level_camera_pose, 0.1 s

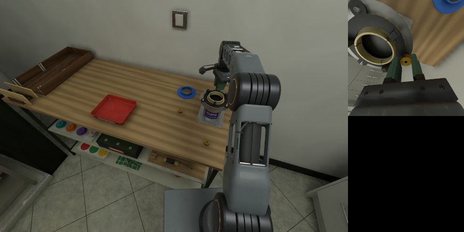R 230 500 621, 1 100 2, -23 -2 97, 25. Base. Head -2 50. Camera 661, 0 77 64, 100 0 0
R558625405501600502477498597025 B500500500 E500500

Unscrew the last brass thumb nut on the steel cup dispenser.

R557625406501600503431499572012 E501500
